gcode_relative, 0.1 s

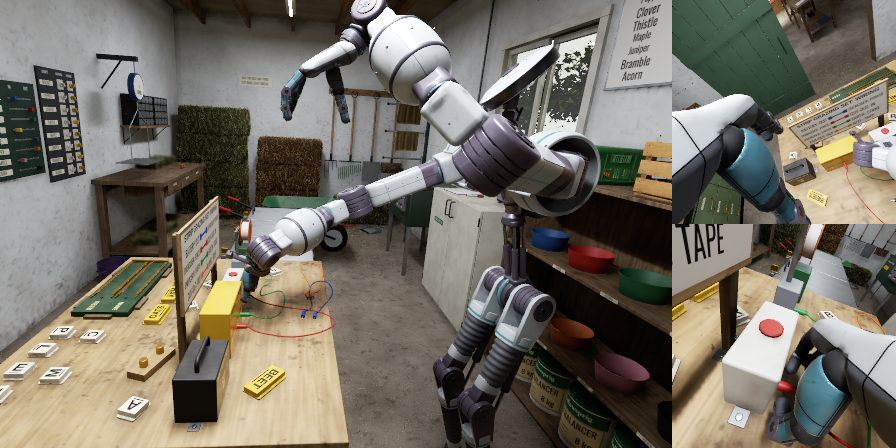R 870 -153 32, 25 -4 -97, -17 -98 0, 23, tips 24 28 134, 25 88 136, 8 54 93. L 698 138 655, 0 0 -100, -100 0 0, 119, tips 21 14 152, 30 -130 154, 6 -130 154. Base. Camera 867 1074 643, -23 -94 -26, -97 23 6

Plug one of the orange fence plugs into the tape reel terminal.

T1 G91 G1 X-1.1 Y0.2 Z4.0 A0.0 B0.0 C0.0 S22.8
